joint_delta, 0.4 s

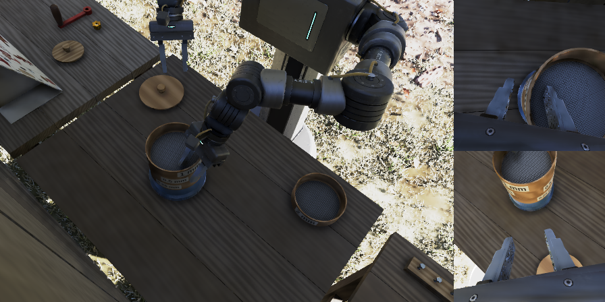R joints 116 39 -87 127 -69 4 -42, 497 -133 1059, 38 39 -84, 72 -70 0, 44. L joints 106 15 -101 85 -66 -9 -37, 677 72 971, 50 -17 -85, -31 -95 1, 44. Torso joints 643. Camera 985 360 1763, -45 -27 -85, -61 79 7

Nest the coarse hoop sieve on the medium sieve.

R501500500502500500502500 L523509513515479516510500
